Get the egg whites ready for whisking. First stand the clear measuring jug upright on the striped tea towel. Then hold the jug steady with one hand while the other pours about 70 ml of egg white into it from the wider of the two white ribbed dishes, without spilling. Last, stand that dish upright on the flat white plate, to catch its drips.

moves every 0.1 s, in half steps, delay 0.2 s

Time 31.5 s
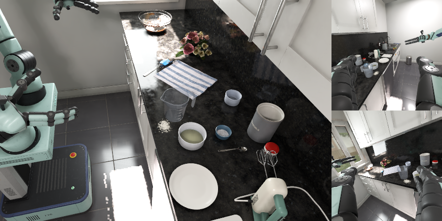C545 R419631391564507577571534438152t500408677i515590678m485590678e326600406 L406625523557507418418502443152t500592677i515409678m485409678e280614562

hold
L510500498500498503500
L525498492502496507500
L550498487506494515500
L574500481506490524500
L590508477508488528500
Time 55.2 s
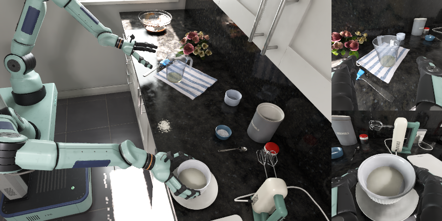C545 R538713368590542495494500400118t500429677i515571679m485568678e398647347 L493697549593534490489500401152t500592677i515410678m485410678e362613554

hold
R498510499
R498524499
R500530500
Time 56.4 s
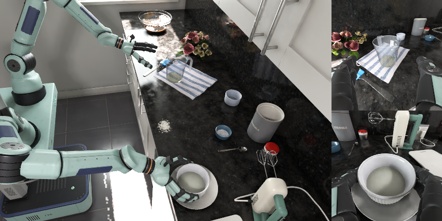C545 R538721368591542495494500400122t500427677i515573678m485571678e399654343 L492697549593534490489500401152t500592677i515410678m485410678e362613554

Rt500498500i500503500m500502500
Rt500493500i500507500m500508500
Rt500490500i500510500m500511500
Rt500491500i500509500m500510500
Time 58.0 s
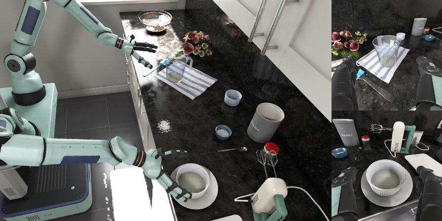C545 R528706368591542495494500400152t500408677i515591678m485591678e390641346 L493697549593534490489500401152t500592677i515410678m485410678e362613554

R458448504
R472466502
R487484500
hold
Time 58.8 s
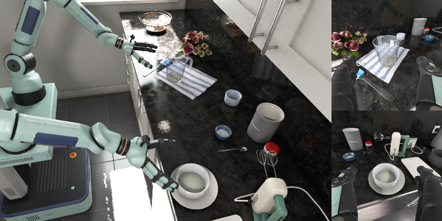C545 R516692369590542495494500400152t500408677i515591678m485591678e375623355 L492697549593534490489500401152t500592677i515410678m485410678e362613554

hold
hold
hold
hold
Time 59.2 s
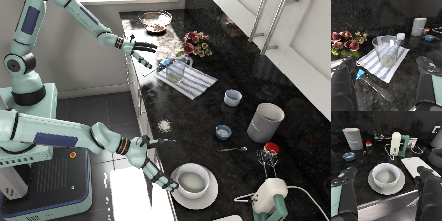C545 R516692369590542495494500400152t500408677i515591678m485591678e375623355 L492697549593534490489500401152t500592677i515410678m485410678e362613554

hold
hold
hold
hold
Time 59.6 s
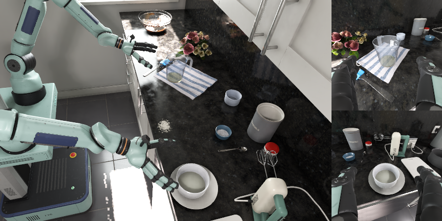C545 R516692369590542495494500400152t500408677i515591678m485591678e375623355 L492697549593534490489500401152t500592677i515410678m485410678e362613554

hold
hold
hold
hold
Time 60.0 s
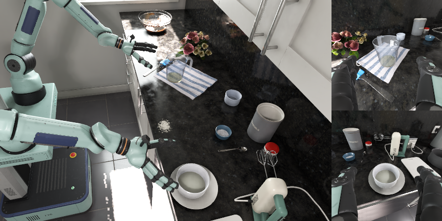C545 R516692369590542495494500400152t500408677i515591678m485591678e375623355 L492697549593534490489500401152t500592677i515410678m485410678e362613554

hold
hold
hold
hold
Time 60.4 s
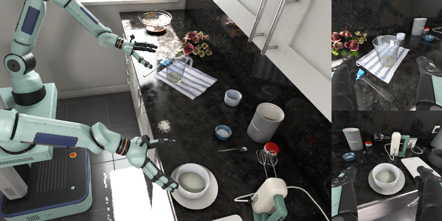C545 R516692369590542495494500400152t500408677i515591678m485591678e375623355 L492697549593534490489500401152t500592677i515410678m485410678e362613554

hold
hold
hold
hold
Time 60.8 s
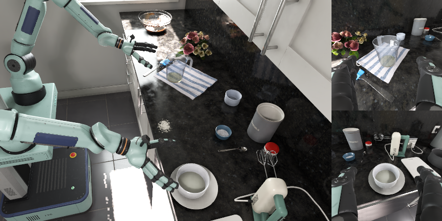C545 R516692369590542495494500400152t500408677i515591678m485591678e375623355 L492697549593534490489500401152t500592677i515410678m485410678e362613554

done
